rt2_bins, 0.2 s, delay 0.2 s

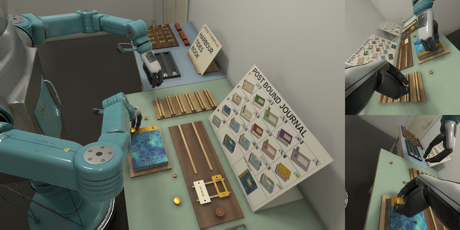R 418 -57 61, -9 -12 -99, 58 80 -15, 17, tips 16 30 124, 22 62 125, 4 62 125. L 538 117 127, 0 0 -100, -47 88 0, 5, tips 15 -37 124, 21 -57 126, 4 -57 125. Base. Camera 425 -648 781, 17 65 -74, 97 -25 1

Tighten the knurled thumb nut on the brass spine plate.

0 128 128 128 129 127 39 249 128 128 128 128 128 128 128 128 128 128 128 128 128 128 128 244 128 128 128 128 128 128 128 128 128 128 128 128
